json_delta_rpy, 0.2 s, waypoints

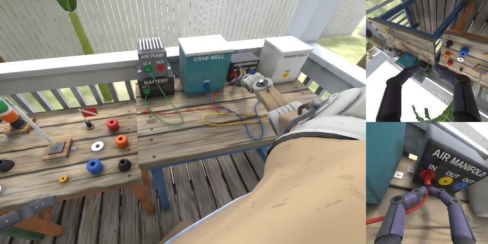R 454 -804 869, 65 -59 -48, -46 -80 37, 0, tips 0 -7 144, 0 10 145. L 312 82 1057, 26 -73 -63, 49 66 -57, 27, tips 0 22 146, 0 -21 146. Base. Head -42 48. Camera 75 -53 1379, 50 -45 -74, -67 -74 0

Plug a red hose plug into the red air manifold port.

{"right": {"position": {"x": 20.4, "y": -5.2, "z": 4.5}, "rotation": {"roll": -0.2, "pitch": -0.3, "yaw": 0.4}, "thumb": {"thumb_x": 0.0, "thumb_y": 28.6, "thumb_z": -18.7}, "index": {"index_x": 0.0, "index_y": -43.3, "index_z": -32.8}}, "left": {"position": {"x": 0.0, "y": 0.3, "z": 0.0}, "grip": 0.22, "thumb": {"thumb_x": 0.0, "thumb_y": 0.2, "thumb_z": -0.4}, "index": {"index_x": 0.0, "index_y": -0.3, "index_z": 0.1}}, "base": {"forward": -0.1, "left": 0.0, "turn_left": 0.0}}
